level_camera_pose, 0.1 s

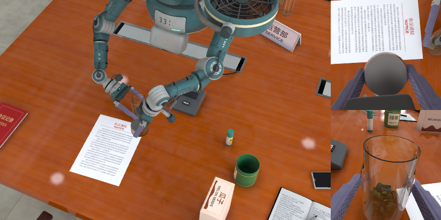R -118 1457 1143, 78 36 -52, -56 -1 -83, 80. L -116 1354 983, -35 93 11, 30 0 95, 66. Camera 1510, -1 79 62, 100 1 0
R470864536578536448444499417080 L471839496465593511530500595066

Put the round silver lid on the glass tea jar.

L466837504468593517545500589056
